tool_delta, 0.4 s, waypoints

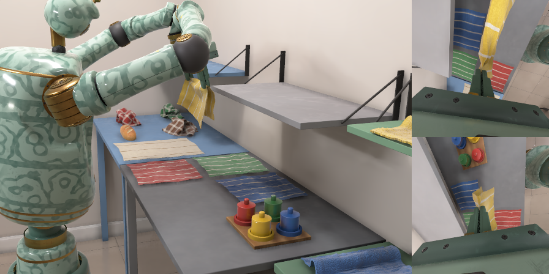R 0 221 1440, 24 97 9, -91 26 -32, 2. L -55 220 1605, 25 96 9, -91 27 -31, 2. Base. Camera 1408, 0 26 97, 100 -1 0

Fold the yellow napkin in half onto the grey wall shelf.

R499489463498500500498 L501489464497500500498 B500500500
